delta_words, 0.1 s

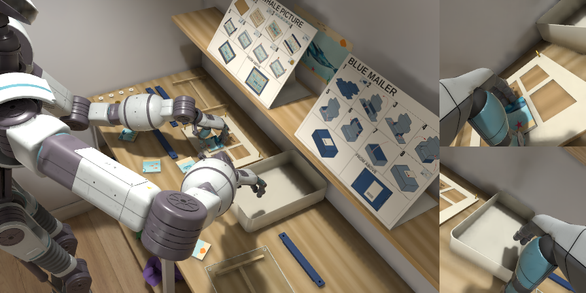R 135 1210 1039, -1 100 1, 86 0 50, 119, tips 21 -14 152, 30 130 154, 6 130 155. L 41 1302 1423, 2 99 11, -88 7 -47, 65, tips 21 -14 153, 34 -99 155, 9 -99 155. Base. Camera 1342, 4 68 73, 100 -5 0

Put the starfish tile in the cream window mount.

R right 0t500500500i500500500m500500500 L left 1 down 1 near 3 close 15t500485499i500506500m500508498
